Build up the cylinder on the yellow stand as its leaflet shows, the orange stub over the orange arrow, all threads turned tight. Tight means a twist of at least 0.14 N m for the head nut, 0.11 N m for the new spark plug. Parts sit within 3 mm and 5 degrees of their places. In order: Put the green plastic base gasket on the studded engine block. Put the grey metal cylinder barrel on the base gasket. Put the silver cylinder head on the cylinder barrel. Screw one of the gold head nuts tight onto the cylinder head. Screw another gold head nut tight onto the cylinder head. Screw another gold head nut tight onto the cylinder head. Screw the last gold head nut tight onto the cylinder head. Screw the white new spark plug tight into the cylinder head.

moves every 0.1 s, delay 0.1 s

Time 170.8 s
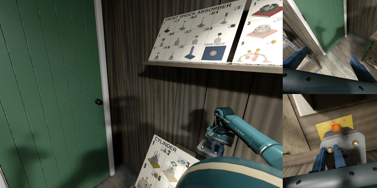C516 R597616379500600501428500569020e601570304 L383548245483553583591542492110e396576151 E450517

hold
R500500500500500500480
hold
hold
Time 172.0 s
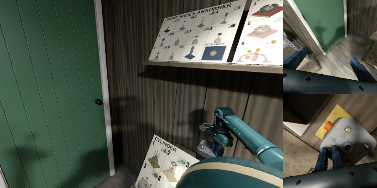C516 R597616379500600500499500600012e599574305 L383548245483553583591542492110e396576151 E450517

R501500499500553500500
R501500499500553499500
R500500499500552499500e499503499
R500500499500553500500e501499500
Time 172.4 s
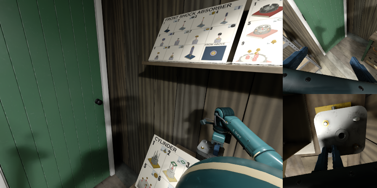C516 R597616379500600500564500577012e597578306 L383548245483553583591542492110e396577151 E450517

R500500499500553500500e501499499
R500500499500553500500
R500500499500552500500e501499499
R500500499500553500500
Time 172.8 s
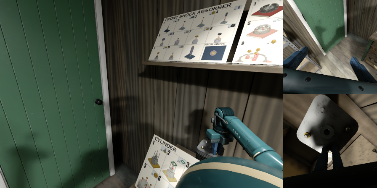C516 R597616379500600501600500507012e597578306 L383548245483553583591542492110e396576151 E450517

R500500499500553500500e501499500
R500500499500552500500
R500500499500552500500e500500500
R500500499500553500500e501498500
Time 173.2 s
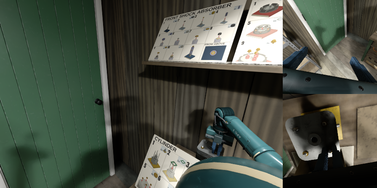C516 R597616379500600501567500426012e597578306 L383548245483553583591542492110e396576151 E450517

R500500499500553500500
R500500499500553500500e501499500
R500500499500553500500
R500500499500552500500e500499500
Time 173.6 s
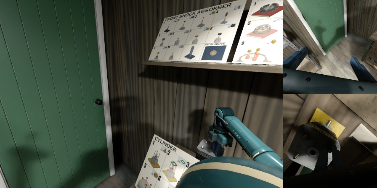C516 R597616379501600501492501400012e597578305 L383548245483553583591542492110e396576151 E450517

R500500499500553501500e500499500
R500500500500553501500
R500500500500553500500
R500500500500541500500
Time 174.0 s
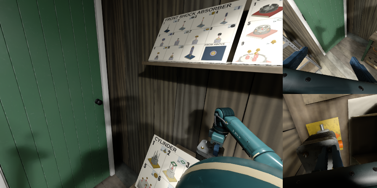C516 R597616379500600500423500436012e596579306 L383548245483553583591542492110e396577151 E450517

R500500500500519500500
hold
hold
R500500500500500500510
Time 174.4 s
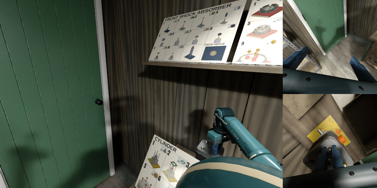C516 R597616379500600500405500469012e595581306 L383548245483553583591542492110e396577151 E450517

R500500500500500500508
hold
hold
R500499500500496500500
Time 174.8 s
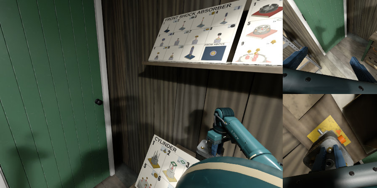C516 R597616379500600500405500469020e595581306 L383548245483553583591542492110e396577151 E450517

R500499500500477500500
R500500500500458500500
R500500500500449500500
R500500500500448500500
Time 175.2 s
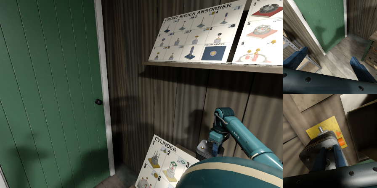C516 R597616379500600500421500439020e596579306 L383548245483553583591542492110e396577151 E450517

R500500500500447500500
R500500500500447500500
R500500500500447500500
R500500500500448500500
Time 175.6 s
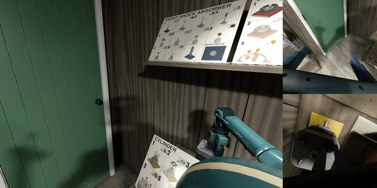C516 R597616379500600500489500401020e599575305 L383548245483553583591542492110e396577151 E450517

R500500500500447500500
R500500500500448500500
R500500500500447500500e500500501
R500500500500448500500
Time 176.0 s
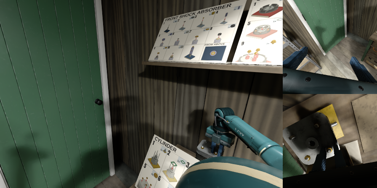C516 R597616379501600500556500417020e601571304 L383548245483553583591542492110e396577151 E450517

R500500500499448500500
R500500500500447500500e499502501
R500500500500447500500
R500500500500447500500e501499500
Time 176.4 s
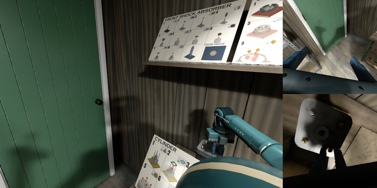C516 R597616379501600500600499492020e601571305 L383548245483553583591542492110e396576151 E450517

R500500500500447500500e499503501
R500500500500447500500
R500500500500447500500
R500500500499447500500e498503501
